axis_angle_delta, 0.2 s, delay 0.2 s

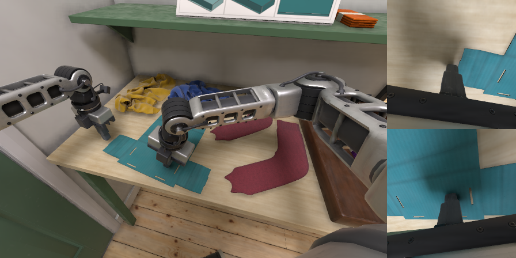R 403 -38 14, 17 18 -97, -66 -71 -25, 0. L 569 140 26, 0 0 -100, -68 -73 0, 0. Base. Head -18 45. Camera 116 -26 429, 68 -23 -70, -32 -95 0

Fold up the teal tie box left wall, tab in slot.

right position: 0.0 0.0 -0.6; rotation: -0.34 0.86 0.39 0.2
left position: 0.0 -0.1 -1.5
base: 0.0 0.0 0.0
head: -0.1 0.0
